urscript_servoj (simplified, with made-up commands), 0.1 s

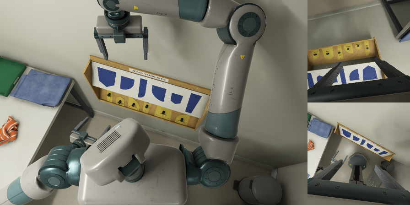R joints 130 11 -85 94 -50 98 -93, 440 38 1500, 0 0 -100, 0 -100 0, 128. L joints -37 55 -23 138 -27 -33 60, 361 258 963, 79 -32 -52, 37 93 0, 128. Torso joints 900. Camera -15 -57 2142, 39 0 -92, -1 -100 0
right: servoj([2.2613, 0.2005, -1.4872, 1.6387, -0.8722, 1.7182, -1.6189])
right: rq_move(0)
left: servoj([-0.6464, 0.9588, -0.3966, 2.4145, -0.4648, -0.5784, 1.0418])
left: rq_move(0)
set_torso([0.900])

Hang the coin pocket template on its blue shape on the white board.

right: servoj([2.2608, 0.1968, -1.4881, 1.6326, -0.8734, 1.7203, -1.6216])
left: servoj([-0.6970, 0.8549, -0.3779, 2.3949, -0.5863, -0.5415, 1.0521])
